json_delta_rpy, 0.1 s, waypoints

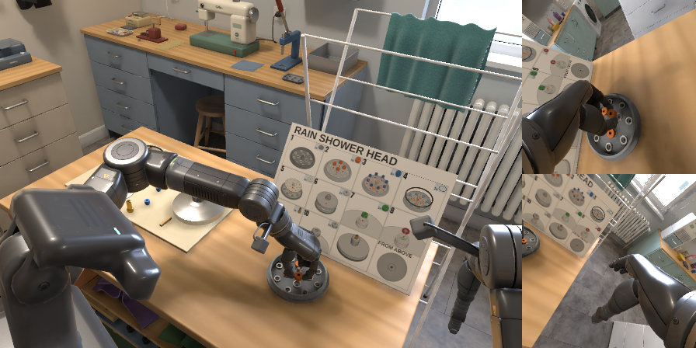R 557 -277 255, 0 0 -100, 97 24 0, 96, tips 15 -12 123, 21 106 124, 4 106 125, -13 107 122, -28 104 102. L 542 26 45, 0 1 -100, -62 79 1, 7, tips 15 -30 124, 16 -60 126, 6 -44 70, -10 -41 62, -22 -40 56. Base. Camera 61 -323 748, 57 58 -58, 73 -68 3

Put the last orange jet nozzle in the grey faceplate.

{"right": {"position": {"x": 0.0, "y": 0.5, "z": 0.0}, "rotation": {"roll": 0.0, "pitch": 0.1, "yaw": -0.2}}, "left": {"position": {"x": -0.1, "y": 1.0, "z": -2.0}, "rotation": {"roll": -0.2, "pitch": -0.1, "yaw": 0.0}, "grip": 0.00, "thumb": {"thumb_x": 0.6, "thumb_y": -4.0, "thumb_z": -0.9}, "index": {"index_x": 0.5, "index_y": 4.2, "index_z": -1.3}, "middle": {"middle_x": -0.1, "middle_y": 0.2, "middle_z": 0.5}, "ring": {"ring_x": -0.1, "ring_y": 0.2, "ring_z": -0.1}, "little": {"little_x": 0.5, "little_y": 0.8, "little_z": 1.3}}, "base": {"forward": 0.2, "left": 0.0, "turn_left": 0.0}}
